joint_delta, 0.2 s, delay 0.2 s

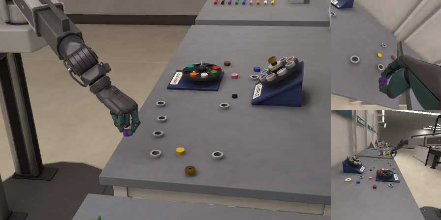R joints 51 82 179 26 -54 -46, 568 -525 79, 0 0 -100, 96 -27 0, 18, tips 15 31 122, 24 63 123, 7 65 123, -8 30 73, -18 31 65. Torso joints 708. Base. Camera 1008 -1847 831, -21 87 -45, 98 20 -7

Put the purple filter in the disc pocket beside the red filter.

R433540454482463535486t500505499i499496499m500497499r500499497l501500500 B500500500
